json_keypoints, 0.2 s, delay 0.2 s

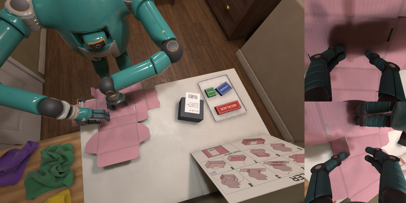R 525 -47 83, 9 46 -88, -3 89 46, 48, tips 0 -33 145, 12 32 147, -12 31 147. L 446 40 19, 1 -1 -100, 1 100 -1, 49, tips 0 33 145, 12 -33 147, -12 -32 147. Base. Camera 736 159 751, -35 8 -93, 24 97 0
{"right": {"points": [513.8, -102.4, 189.2, 526.1, -76.9, 67.7, 523.9, -16.9, 99.0], "thumb": [0.0, -33.1, 145.2], "index": [11.5, 32.2, 146.9], "middle": [-11.5, 31.4, 146.9]}, "left": {"points": [444.5, 41.0, 139.4, 446.2, 74.0, 19.1, 445.3, 5.1, 19.9], "thumb": [0.0, 33.4, 145.3], "index": [11.5, -33.1, 146.6], "middle": [-11.5, -32.0, 146.7]}, "base": [0.0, 0.0, 0.000]}

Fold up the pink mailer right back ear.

{"right": {"points": [534.2, -71.5, 157.8, 544.1, -49.7, 35.6, 542.6, 10.2, 64.1], "thumb": [0.0, -31.1, 144.8], "index": [11.5, 32.3, 146.8], "middle": [-11.5, 31.1, 146.6]}, "left": {"points": [444.1, 43.3, 129.4, 444.8, 77.6, 8.7, 443.8, 4.6, 10.1], "thumb": [0.0, 36.7, 146.4], "index": [11.5, -34.0, 146.7], "middle": [-11.5, -31.9, 147.1]}}
